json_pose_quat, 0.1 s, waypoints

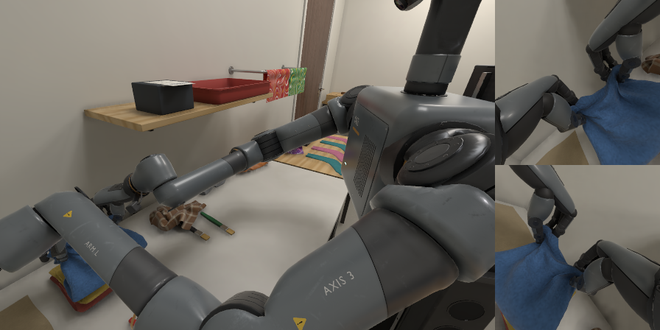R 724 91 914, 27 1 -96, 96 12 26, 5, tips 18 38 123, 25 59 126, 6 58 127, -13 48 121. L 758 195 914, 19 -18 -96, -81 53 -26, 4, tips 16 -32 124, 24 -52 125, 6 -52 126, -13 -48 121. Base. Camera 274 469 1317, 18 -88 -43, -98 -21 2
{"right": {"position": [0.724, 0.091, 0.914], "rotation": [0.098, 0.659, 0.741, 0.091], "gripper": 0.005, "thumb": [0.018, 0.038, 0.123], "index": [0.025, 0.059, 0.126], "middle": [0.006, 0.058, 0.127], "ring": [-0.013, 0.048, 0.121]}, "left": {"position": [0.758, 0.195, 0.914], "rotation": [0.040, -0.470, 0.873, -0.127], "gripper": 0.004, "thumb": [0.016, -0.032, 0.124], "index": [0.024, -0.052, 0.125], "middle": [0.006, -0.052, 0.126], "ring": [-0.013, -0.048, 0.121]}, "base": [0.000, 0.000, 0.000]}

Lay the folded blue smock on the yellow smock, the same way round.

{"right": {"position": [0.733, 0.087, 0.902], "rotation": [0.097, 0.660, 0.739, 0.093], "gripper": 0.000, "thumb": [0.019, 0.056, 0.116], "index": [0.024, 0.042, 0.120], "middle": [0.006, 0.048, 0.121]}, "left": {"position": [0.768, 0.192, 0.902], "rotation": [0.042, -0.471, 0.872, -0.126], "gripper": 0.000, "thumb": [0.019, -0.056, 0.116], "index": [0.023, -0.036, 0.119], "middle": [0.006, -0.042, 0.121], "ring": [-0.013, -0.049, 0.121]}, "base": [0.000, 0.000, -0.001]}
